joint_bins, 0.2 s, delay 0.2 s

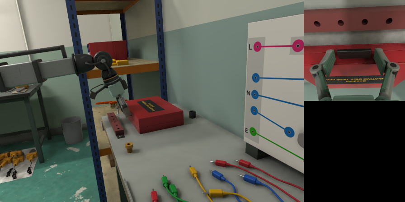R joints 4 94 96 97 1 -78 -4, 763 -51 49, 28 -1 -96, 1 100 0, 77. Torso joints 524. Camera 611 -871 310, 30 92 -26, 94 -33 -8

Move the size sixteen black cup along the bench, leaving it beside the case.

128 134 127 127 128 116 128 203 128
